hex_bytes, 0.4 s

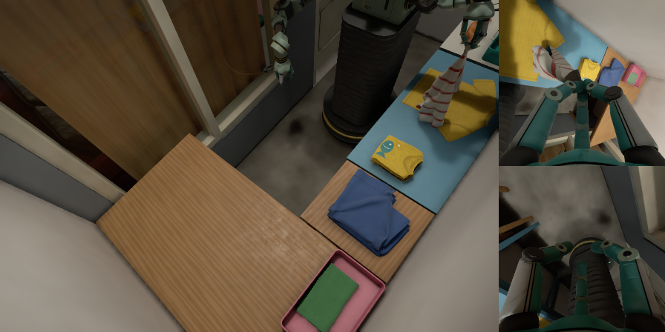R -20 1298 1189, 0 100 0, 22 0 98, 33, tips 0 -24 147, 21 12 147, -21 12 147. L 716 965 958, -2 85 -53, 25 -51 -82, 0, tips 0 9 149, 3 -3 147, -7 -3 148. Base. Camera 2204, -14 88 45, 99 16 0

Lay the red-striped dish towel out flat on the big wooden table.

800800800800800800C5C800800800800800800800800800800800800800800800AEF800800800800800800800800800800800800
